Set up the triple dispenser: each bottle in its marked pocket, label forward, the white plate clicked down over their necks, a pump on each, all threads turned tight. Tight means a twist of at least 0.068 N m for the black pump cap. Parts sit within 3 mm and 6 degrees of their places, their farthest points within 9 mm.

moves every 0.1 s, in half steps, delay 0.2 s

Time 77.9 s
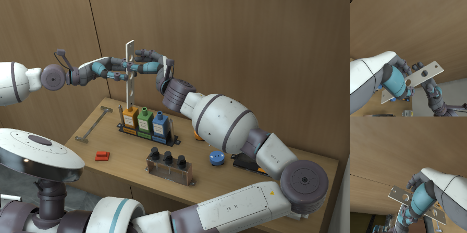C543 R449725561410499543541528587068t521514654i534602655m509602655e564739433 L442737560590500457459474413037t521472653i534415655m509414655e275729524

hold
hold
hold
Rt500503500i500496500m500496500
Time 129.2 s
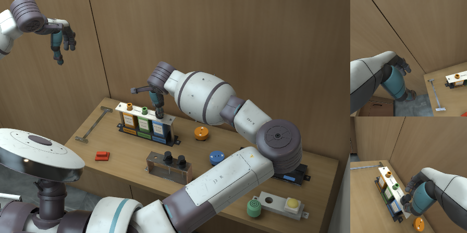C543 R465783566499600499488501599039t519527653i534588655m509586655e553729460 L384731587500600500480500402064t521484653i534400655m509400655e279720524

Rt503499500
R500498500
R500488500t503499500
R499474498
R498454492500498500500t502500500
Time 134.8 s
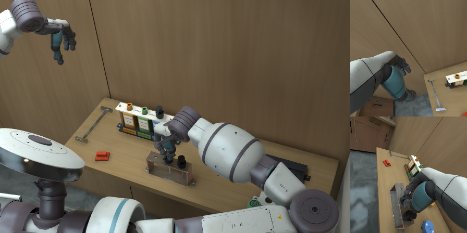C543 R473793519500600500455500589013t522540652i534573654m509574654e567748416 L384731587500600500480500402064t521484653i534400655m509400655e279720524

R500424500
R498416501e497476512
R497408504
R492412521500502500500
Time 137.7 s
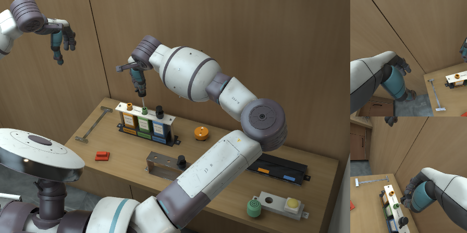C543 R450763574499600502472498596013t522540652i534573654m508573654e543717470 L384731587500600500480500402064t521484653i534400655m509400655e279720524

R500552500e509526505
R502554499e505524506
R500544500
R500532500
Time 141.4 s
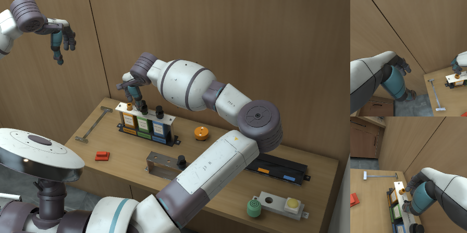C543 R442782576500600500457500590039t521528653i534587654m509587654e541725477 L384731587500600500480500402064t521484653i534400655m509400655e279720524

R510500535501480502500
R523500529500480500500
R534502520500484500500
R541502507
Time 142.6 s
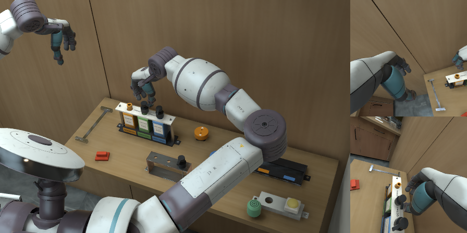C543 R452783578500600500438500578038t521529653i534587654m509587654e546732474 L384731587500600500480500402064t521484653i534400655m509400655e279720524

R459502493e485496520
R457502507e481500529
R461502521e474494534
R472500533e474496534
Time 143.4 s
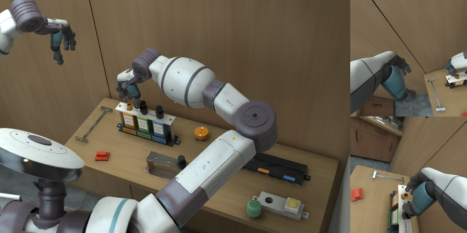C543 R439783579500600499438501578039t521528653i534587654m509587654e540730482 L384731587500600500480500402064t521484653i534400655m509400655e279720524

R537500522
R542500509
R540502492
R538502478
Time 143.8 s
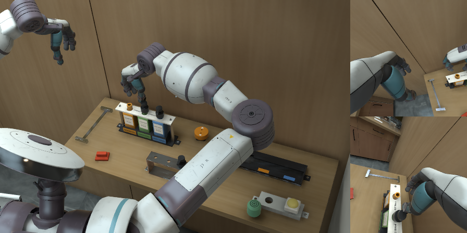C543 R444783586500600499438501578038t522529653i534587654m509587654e539731483 L384731587500600500480500402064t521484653i534400655m509400655e279720524

R529500468t499499500e527510467
R517500461e525510468
R500502458
R486502460t499499501
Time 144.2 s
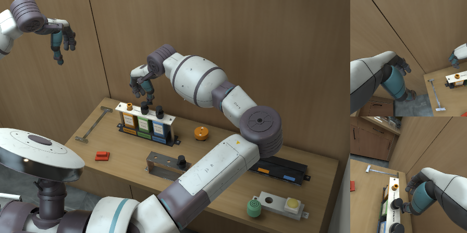C543 R452783582500600500438500578038t522529653i534587654m509587654e544733477 L384731587500600500480500402064t521484653i534400655m509400655e279720524

R477500469
R477498480
R488500493t501500500
R503500501
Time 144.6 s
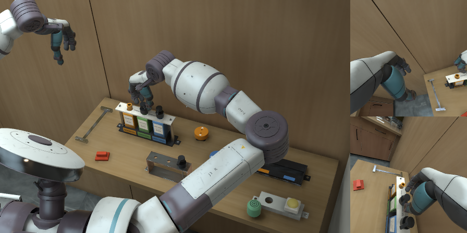C543 R450784574500600500438500578039t520528654i534587654m509587654e547732473 L384731587500600500480500402064t521484653i534400655m509400655e279720524

R511500504
R512500503
R509500500
hold
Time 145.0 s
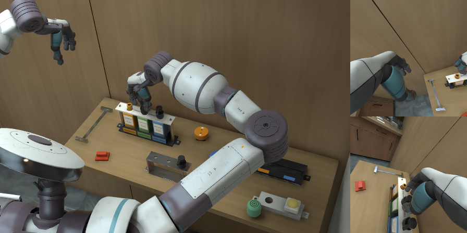C543 R449783573500600500438500578039t521528654i534587654m509587654e547732473 L384731587500600500480500402064t521484653i534400655m509400655e279720524

R500500500
hold
hold
hold
Rt500505499i500497500m500497500
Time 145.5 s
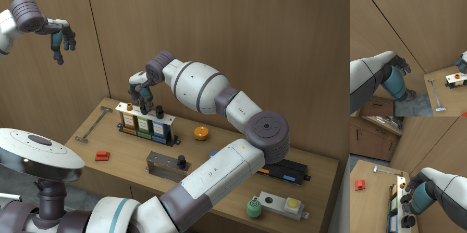C543 R451784573500600500438500578039t521528654i534587654m509587654e547732472 L384731587500600500480500402064t521484653i534400655m509400655e279720524

Rt500507499i500496500m500495500
Rt500506500i500496500
Rt500504500i500496500m500495500
Rt500503500i500496500m500495500
Rt500504500i500496500m500495500
Rt500504500i500496500m500495500
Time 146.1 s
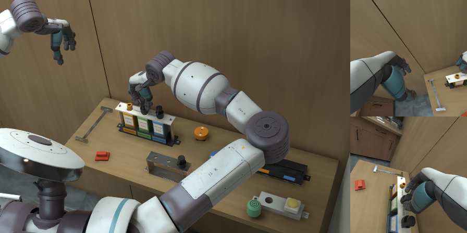C543 R451784573500600500438500578028t521535653i534583654m509582654e547732472 L384731587500600500480500402064t521484653i534400655m509400655e279720524

Rt500504500i500496500m500495500
Rt500504500i500495500m500495500
Rt500499500i500495500m499500500
Ri500495500
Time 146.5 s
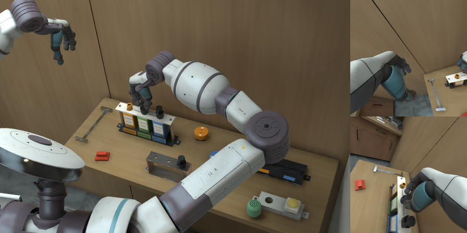C543 R451784573500600500438500578019t521538653i534578654m509577655e547732472 L384731587500600500480500402064t521484653i534400655m509400655e279720524

Rt500505499i499499500m500497499
Rt501512497i499498499m500494498
Rt501513497m500494498
Rt501512497i499496498m500494498
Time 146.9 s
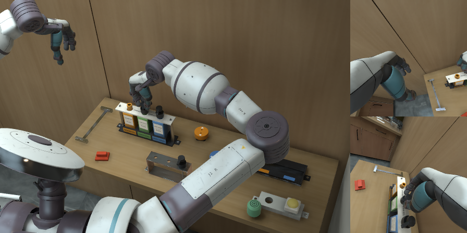C543 R450783573500600500438500578017t521537654i534574655m509576655e547732472 L384731587500600500480500402064t521484653i534400655m509400655e279720524

Rt501512497i499495498
hold
hold
R500500500500510500500
R500500500500522500500
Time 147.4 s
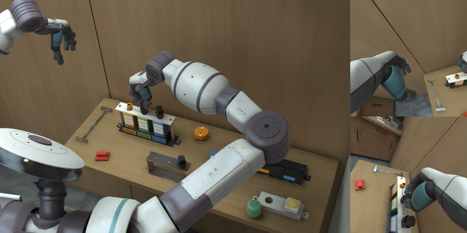C543 R451784573500600500438500578015t522540653i533575654m509575655e547732472 L384731587500600500480500402064t521484653i534400655m509400655e279720524

R498500501500538500500e496482497
R498500501500552500500
R500500500500560500500m499493497
R499500498500560500500t502514496i499494498m499492497e481468511
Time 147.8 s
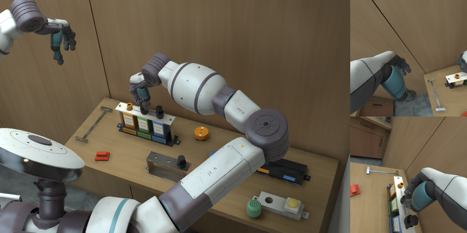C543 R450784574500600499456500590015t521540653i533575654m509575655e546729472 L384731587500600500480500402064t521484653i534400655m509400655e279720524

R497500499500554500500t502516495m499491496
R498500501501546497500i499493498
R498500501501542497500t503516495
R498500501499542498500e474478524
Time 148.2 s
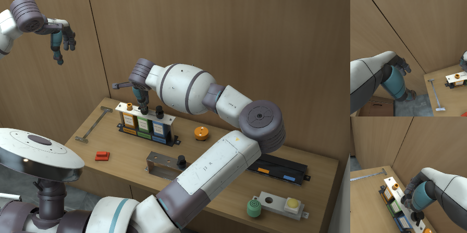C543 R450784573499600499496501600014t520540653i534575654m509575655e543723474 L384731587500600500480500402064t521484653i534400655m509400655e279720524

R500500500500542500500
R500500500500498500500t508516496m499490496
R500500500
Rt510516496
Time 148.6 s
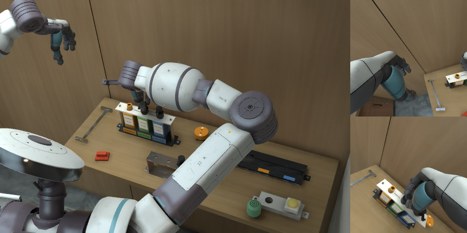C543 R450784573499600500522500598013t515541652i534573654m509576655e538718478 L384731587500600500480500402064t521484653i534400655m509400655e279720524

hold
hold
Rt508515496i499495498m500491496
Rt504507498i499498499m500496498
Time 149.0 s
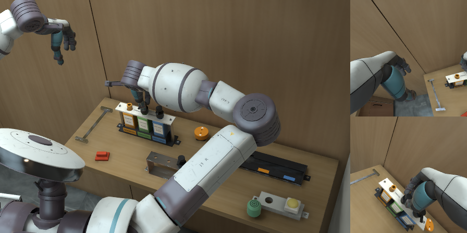C543 R450784573499600500513500599013t518541653i534574654m508575655e539719477 L384731587500600500480500402064t521484653i534400655m509400655e279720524

Rt500499500i500501500m500501500
hold
Ri500501500m500501500
Rt501499500i500501500m500501500
Rt501498500i500502500m500502500
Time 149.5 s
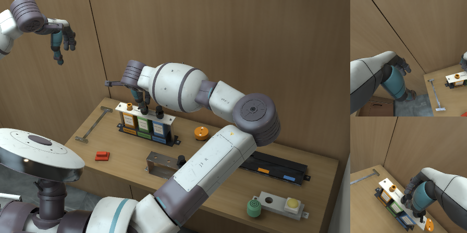C543 R450783573499600500513500599017t517539653i534575654m508576655e539719477 L384731587500600500480500402064t521484653i534400655m509400655e279720524

Rt502494500i500506500m500506500
Rt504490500i500510500m500509500
Rt504490500i500511500m500510500
hold
Rt501498500
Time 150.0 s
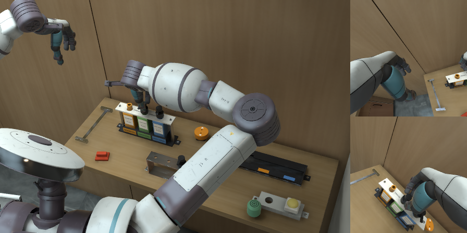C543 R450784573499600500514500599027t519534653i534581654m508582655e539719477 L384731587500600500480500402064t521484653i534400655m509400655e279720524

hold
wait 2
R500492500
R500480500
R501460497500498500500
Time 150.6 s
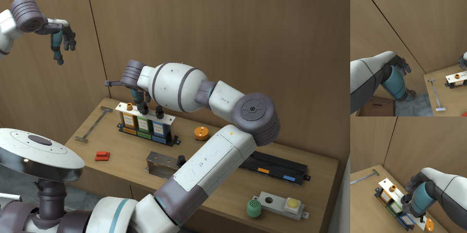C543 R450784573499600500514500599040t521528653i534589654m509589655e539719477 L384731587500600500480500402064t521484653i534400655m509400655e279720524

R505440491500496500500e503482483
R515444471500486500500e522494463
R530466446500476500500e544512439
R540484430500468500500e560528421
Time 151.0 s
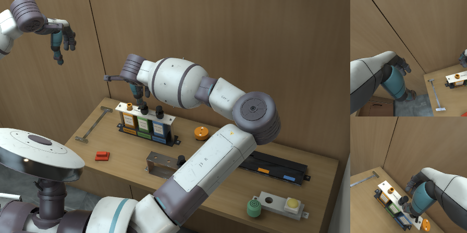C543 R451775573499600500512500599040t521528653i534589654m509589655e539716474 L384731587500600500480500402064t521484653i534400655m509400655e279720524

R546494425500464500500e560540416
R546500423498462501500
R544502424498462501500
R544500424498462501500
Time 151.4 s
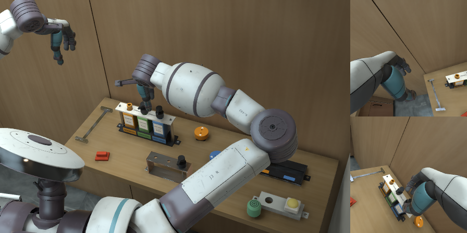C543 R458770559500600500490500600040t521528653i534589654m509589655e550721459 L384731587500600500480500402064t521484653i534400655m509400655e279720524

R543500422498462501500
R543502422498462501500
R544502424498462501500e530554419
R544500424497462499500
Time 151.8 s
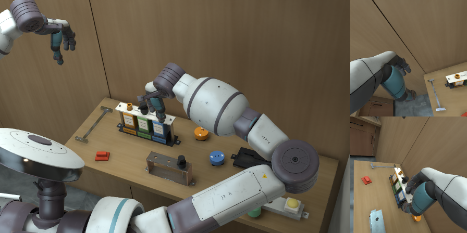C543 R467770543500600500463500593040t521528653i534589654m508589655e560730440 L384731587500600500480500402064t521484653i534400655m509400655e279720524

R546502423497462499500
R542504425497464499500
R541510428498466501500
R533530443498472501500
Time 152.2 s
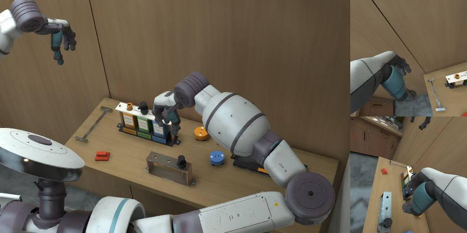C543 R477770526500600500438500579040t521528653i534589654m508589655e566741422 L384731587500600500480500402064t521484653i534400655m509400655e279720524

R522558463497482499500
R510570484496490500500
R502564495
R500546500
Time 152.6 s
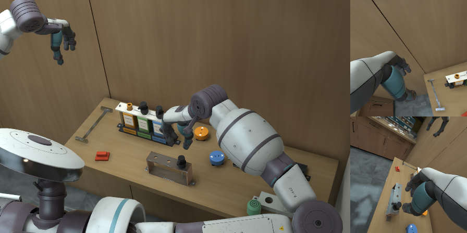C543 R484777514500600501424500565040t521528653i534589654m508589655e568749409 L384731587500600500480500402064t521484653i534400655m509400655e279720524

R500528500
R500514500
hold
R500500500
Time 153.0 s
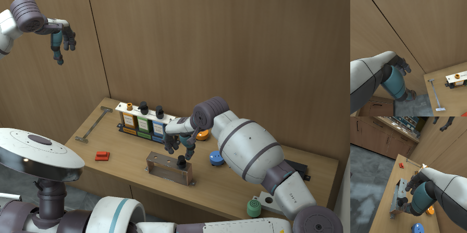C543 R484787513500600499423500563040t521528653i534589654m508589655e568752407 L384731587500600500480500402064t521484653i534400655m509400655e279720524

hold
hold
R500506500
R502514499502498499500
R502522499
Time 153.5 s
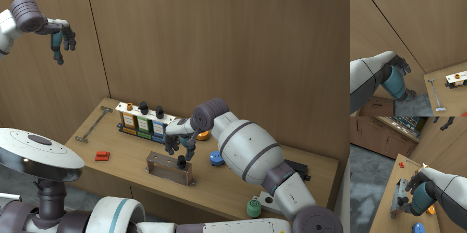C543 R484788513500600499423500564040t521528653i534589654m508589655e568752407 L384731587500600500480500402064t521484653i534400655m509400655e279720524

R500526500
R500524500
R500516500
hold
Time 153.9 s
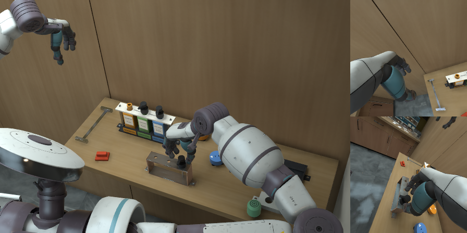C543 R484793513500600500422500563040t521528653i534589654m508589655e568753406 L384731587500600500480500402064t521484653i534400655m509400655e279720524

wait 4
Rt500503500i499498500m501496499
Rt500505500i499496500m501495499
Rm500495500
Rt500504500i500496500m500496500
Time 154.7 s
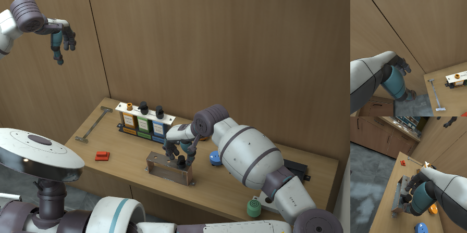C543 R484794513500600500422500563040t521528653i534588654m509588655e568754406 L384731587500600500480500402064t521484653i534400655m509400655e279720524

Rt500503500i500496500m500496500
Rt500503500m500495500
Rt500503500i500496500m500496500
Rt500503500i500496500m500496500
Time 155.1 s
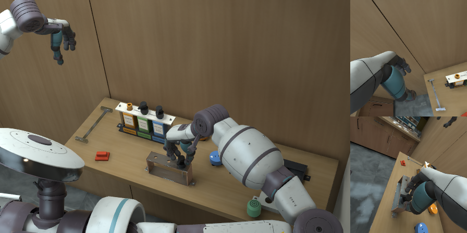C543 R484794513500600500422500563029t521533653i533583654m509582654e568754406 L384731587500600500480500402064t521484653i534400655m509400655e279720524

Rt500503500m500495500
Rt500503500i500496500
Rt500504500i500496500m500495500
Rt500499500i500496500m500501500
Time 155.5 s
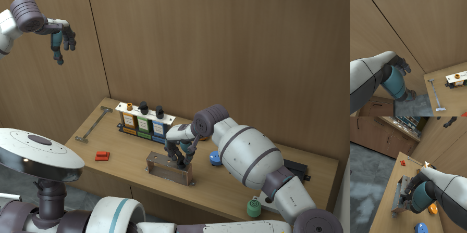C543 R484794513500600500422500563021t521537653i533579654m509577654e568754406 L384731587500600500480500402064t521484653i534400655m509400655e279720524

Ri500496500m500501500
Ri500496500
Ri500498500
Rt501508498i500499499m500496498
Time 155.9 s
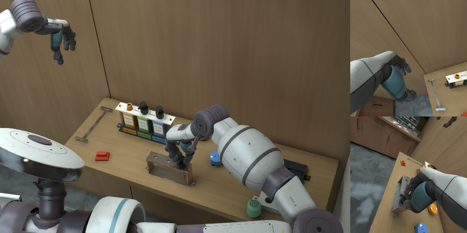C543 R484794513500600500422500563018t522536653i533575654m509576655e568754406 L384731587500600500480500402064t521484653i534400655m509400655e279720524

Rt501513497i499498499m499494498
Ri499497499
R500494500t501512497i499495498
R500484500t501513496i499493497m500494497
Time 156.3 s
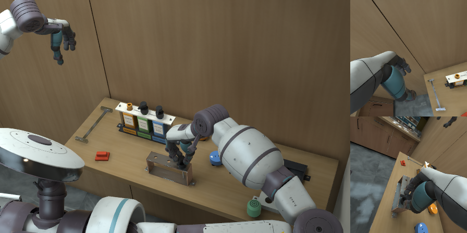C543 R484794513500600500422500563015t522538653i534574654m509575654e568754406 L384731587500600500480500402064t521484653i534400655m509400655e279720524

R500468500t501514496i499492497m500493497
R500446500
R500430500e500486513
R500422500t500514496e500486518
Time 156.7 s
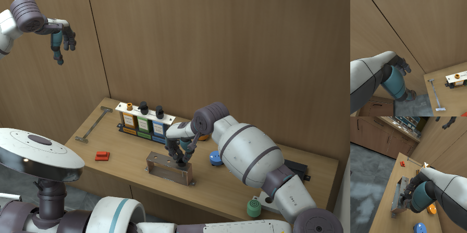C543 R484791513500600500422500563014t522540652i533574654m509574654e568753406 L384731587500600500480500402064t521484653i534400655m509400655e279720524

R500416500t501517496i499492498m500492497
R500408500t501519494i498491497m500491496
R494402507t501517495
R488402517498502501500t501518494i498490497
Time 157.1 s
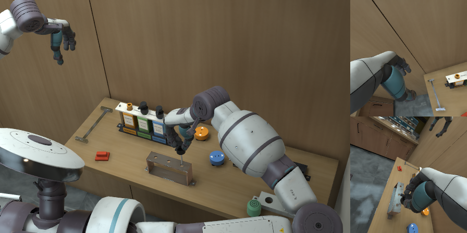C543 R484774513500600500422500563014t522540653i534573654m509574654e568749409 L384731587500600500480500402064t521484653i534400655m509400655e279720524

R473420537498506501500t501521493i498489496m499490495
R454450562500510500500t501518494i499491497m499491496
R443478580499514498500t501519494i498490497m499490496e479446587
R439494586499514498500t501517495i499491497m499491497e475452592
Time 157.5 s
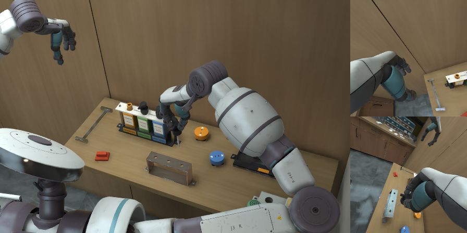C543 R481754517499600500423500564013t522540653i533573654m509574654e566739418 L384731587500600500480500402064t521484653i534400655m509400655e279720524

R437500587502514499500t501519493i498490496m499490496e471458589
R437502587503514501500t501520493i498489496
R439502586503514501500
R437502587502514499500
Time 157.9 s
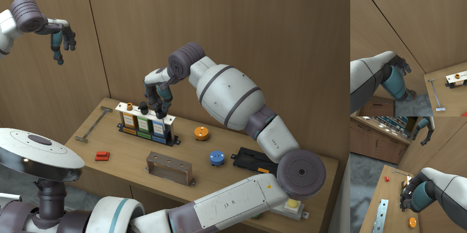C543 R469750535500600499430501572013t522540653i534573654m509574654e560728437 L384731587500600500480500402064t521484653i534400655m509400655e279720524

R437502587502514499500
R437504587504514500500e451466579
R437502587504516500500e449474579
R439502586502516499500
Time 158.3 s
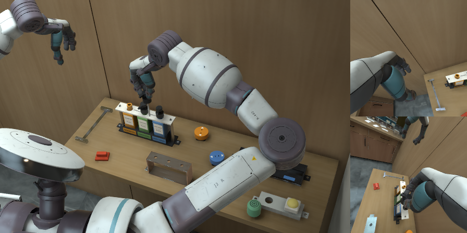C543 R455750553501600498438502579013t522540653i533573654m508574654e551718455 L384731587500600500480500402064t521484653i534400655m509400655e279720524

R442508583502514499500
R447516574503512501500
R458526557503508501500
R475538536503506501500
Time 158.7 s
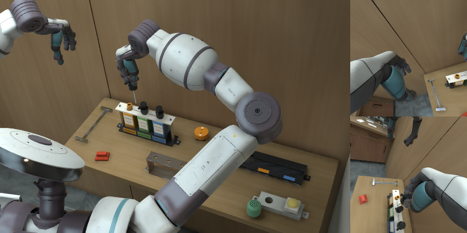C543 R442751571501600498447502585013t522540653i533573654m508574654e538711472 L384731587500600500480500402064t521484653i534400655m509400655e279720524

R490540520
R497530508
R501518502502500499500t500514496i499492498m500493497
R500508500t500513497i499493498
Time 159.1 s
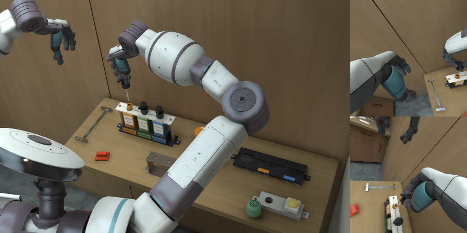C543 R436757580501600499451501587013t522540653i533573654m508574654e532711480 L384731587500600500480500402064t521484653i534400655m509400655e279720524

Rt500513496e503506501
hold
hold
hold
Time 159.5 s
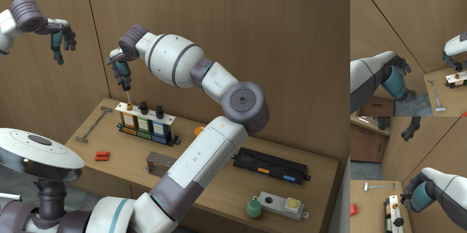C543 R436760581501600500451501587014t521539653i533573654m509574654e532711480 L384731587500600500480500402064t521484653i534400655m509400655e279720524

hold
R501504497502500504500
R501510497504500505500
R504518498504500505500
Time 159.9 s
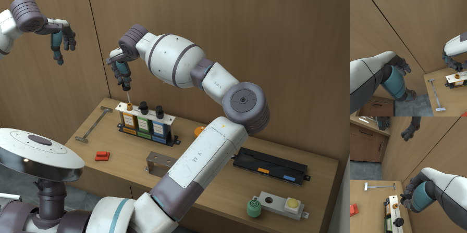C543 R436760581501600500451500587014t521539653i533573654m509574654e532712481 L384731587500600500480500402064t521484653i534400655m509400655e279720524

R504524498
R502532499501500502500
R500540500
R498550501e507522506
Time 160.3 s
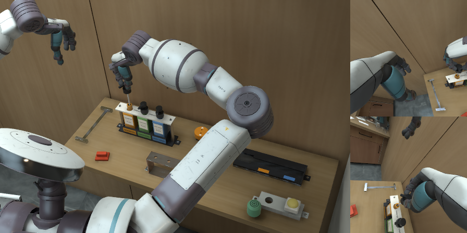C543 R436764580498600502451497587014t521539653i533573654m509574654e535714479 L384731587500600500480500402064t521484653i534400655m509400655e279720524

R500554500e507522506
R500548500e505520506
R500536500
R500524500
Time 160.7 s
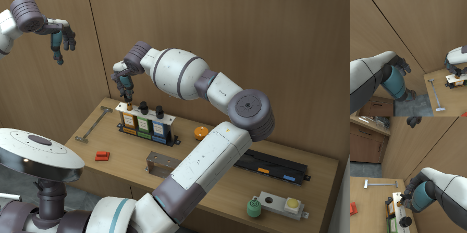C543 R436775580498600502451497587014t521539653i533573654m509574654e536718480 L384731587500600500480500402064t521484653i534400655m509400655e279720524

R500516500
R500512500
R500514500
R500514500
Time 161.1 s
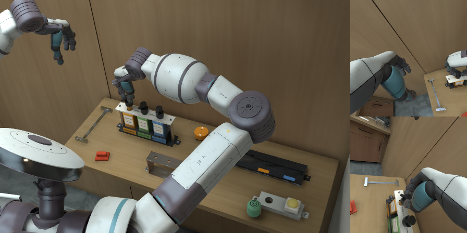C543 R436780580498600502451497587014t521539653i533573654m509574654e537720481 L384731587500600500480500402064t521484653i534400655m509400655e279720524

R500510500
R500506500
hold
Rt500516495i499491496m500492496
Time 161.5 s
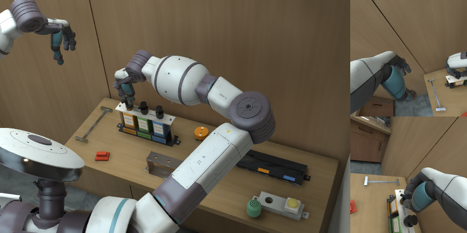C543 R436782580498600503451497587014t521539653i533573654m509574654e537721481 L384731587500600500480500402064t521484653i534400655m509400655e279720524

Rt500518495m500491496
Rt500521493i498489496m499490495
Ri498490497
hold
Rt501520494
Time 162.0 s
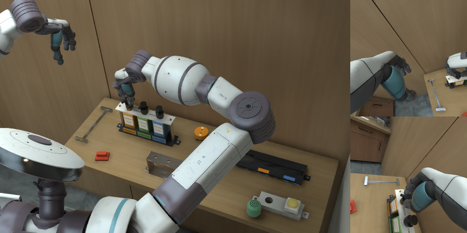C543 R436782580498600502451497587013t521540653i534573654m509574654e537721481 L384731587500600500480500402064t521484653i534400655m509400655e279720524

Rt501515496i498492497m500492497
Rt500505499i499497499m500497499
Rt500499500i500501500m500501500
hold
Ri500501500m500501500
Rt500499500i500501500m500501500
Rt500497500i500503500m500503500
Rt500493500i500509500m500508500
Rt500490500i500514500m500513500
R500498500t500493500i500510500m500509500
